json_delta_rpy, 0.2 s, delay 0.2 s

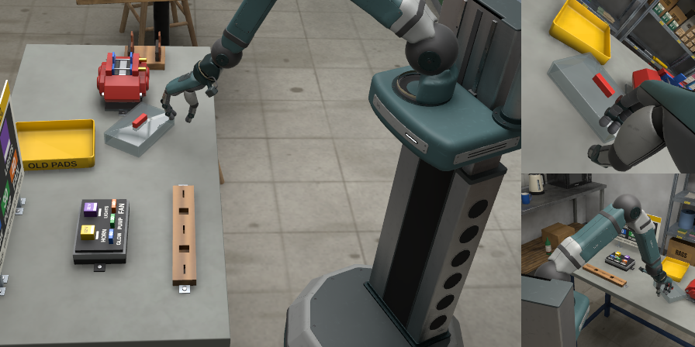R 500 -381 61, 0 0 -100, 74 -68 0, 28, tips 15 25 124, 21 68 125, 4 69 125. Base. Camera 1096 1080 1206, -39 -66 -64, -89 45 7

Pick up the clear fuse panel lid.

{"arm": {"position": {"x": 27.9, "y": -6.5, "z": 1.6}, "rotation": {"roll": 1.6, "pitch": -1.9, "yaw": -2.2}}}
